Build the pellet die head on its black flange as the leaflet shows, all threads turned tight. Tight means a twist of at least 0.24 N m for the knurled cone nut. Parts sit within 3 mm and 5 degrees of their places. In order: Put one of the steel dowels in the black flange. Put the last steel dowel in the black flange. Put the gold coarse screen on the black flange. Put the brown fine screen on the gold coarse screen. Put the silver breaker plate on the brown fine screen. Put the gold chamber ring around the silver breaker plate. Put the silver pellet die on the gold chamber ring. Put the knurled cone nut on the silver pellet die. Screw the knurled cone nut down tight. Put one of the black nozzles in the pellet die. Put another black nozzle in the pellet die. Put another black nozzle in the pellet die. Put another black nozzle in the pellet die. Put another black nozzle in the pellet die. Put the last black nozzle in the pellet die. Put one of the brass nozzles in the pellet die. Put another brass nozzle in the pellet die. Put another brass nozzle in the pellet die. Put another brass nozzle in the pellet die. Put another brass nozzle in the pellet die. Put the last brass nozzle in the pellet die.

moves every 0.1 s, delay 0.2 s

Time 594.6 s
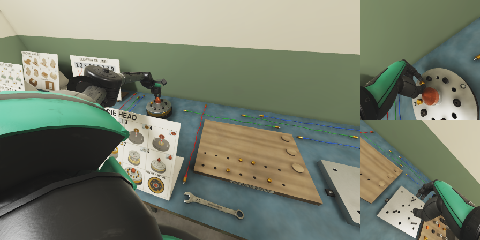C541 R658563287500600500523500597031t515523624i524570625m506570625r490540566l479539560e616549198 L463618443500600501476501403002t515466624i516442626m506455563r490457556l478458551e444544340 E543540

Lt501492498i501508497
L500502500t500497499i500503499
L500503500t500501500i500499500
Lt500501500i500499500
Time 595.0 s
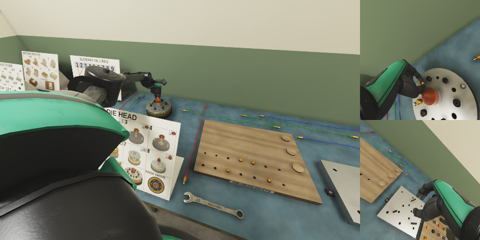C541 R658562287500600500523500597031t515523624i524570625m506570625r490540566l479539560e616549198 L463618443500600501476501403002t515466624i516442625m506455563r490457556l478458551e445545340 E543540

L500499500t500502500i500498500
L500494500t501503500i500498500
L500487500t500507500i499494500m500500502r500501502l500501501
L501478499t500507500r501503503
